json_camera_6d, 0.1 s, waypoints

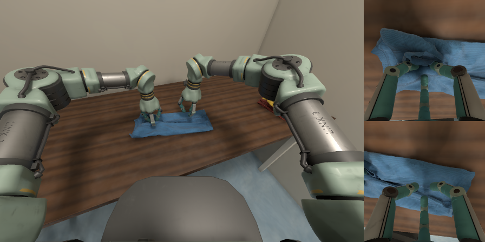R 34 -52 652, -11 69 72, 98 21 -5, 28, tips 0 -22 147, 19 11 146, -19 11 146. L -151 -1 644, 0 71 71, 71 -49 49, 27, tips 0 22 146, 19 -11 147, -19 -11 147. Base. Head 0 45. Camera 1286, 0 -70 -71
{"right": {"position": [0.034, -0.052, 0.652], "rotation": [0.189, -0.696, 0.693, 0.975, 0.215, -0.051], "gripper": 0.028, "thumb": [0.000, -0.022, 0.147], "index": [0.019, 0.011, 0.146], "middle": [-0.019, 0.011, 0.146]}, "left": {"position": [-0.151, -0.001, 0.644], "rotation": [-0.699, -0.508, 0.503, 0.715, -0.494, 0.494], "gripper": 0.027, "thumb": [0.000, 0.022, 0.146], "index": [0.019, -0.011, 0.147], "middle": [-0.019, -0.011, 0.147]}, "base": [0.000, 0.000, 0.000], "head": [-0.001, 0.785]}

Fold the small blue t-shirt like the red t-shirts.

{"right": {"position": [0.035, -0.052, 0.651], "rotation": [0.177, -0.694, 0.697, 0.977, 0.207, -0.042], "gripper": 0.028, "thumb": [0.000, -0.022, 0.146], "index": [0.019, 0.011, 0.146], "middle": [-0.019, 0.011, 0.146]}, "left": {"position": [-0.161, -0.020, 0.652], "rotation": [-0.699, -0.510, 0.500, 0.715, -0.496, 0.493], "gripper": 0.028, "thumb": [0.000, 0.022, 0.146], "index": [0.019, -0.011, 0.146], "middle": [-0.019, -0.011, 0.146]}, "base": [0.000, 0.000, 0.000], "head": [-0.001, 0.785]}
